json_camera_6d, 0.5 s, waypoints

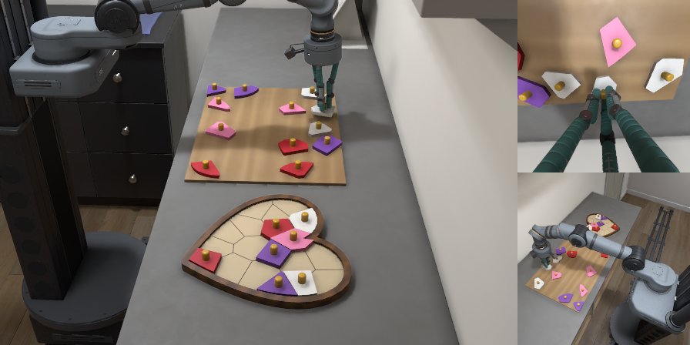R 184 -194 1668, 8 82 57, -61 -41 68, 14. Base. Camera 1622, 0 -83 -56
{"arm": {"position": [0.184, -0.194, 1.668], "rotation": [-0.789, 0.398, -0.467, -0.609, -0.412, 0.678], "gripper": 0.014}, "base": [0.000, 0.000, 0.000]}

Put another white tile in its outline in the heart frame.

{"arm": {"position": [0.147, -0.179, 1.584], "rotation": [-0.975, 0.167, -0.144, -0.213, -0.543, 0.812], "gripper": 0.008}, "base": [0.000, 0.000, 0.000]}
